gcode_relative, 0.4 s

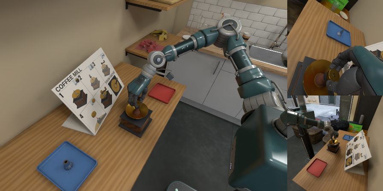R 517 -75 168, 1 1 -100, 29 96 1, 24, tips 16 26 125, 24 65 126, 6 66 126, -10 40 66, -21 39 59. Base. Camera 295 365 675, 30 -67 -68, -87 -48 9

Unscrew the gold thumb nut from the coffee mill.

G91 G1 X2.0 Y-0.3 Z-1.4 A-0.5 B-0.3 C43.8 S7.7
M100 (thumb) -0.3 7.9 -2.9
M100 (index) -0.3 -5.1 -1.8
M100 (middle) 0.0 -3.5 -1.5
M100 (ring) 0.1 0.4 -5.2
M100 (little) 0.9 1.0 -3.3
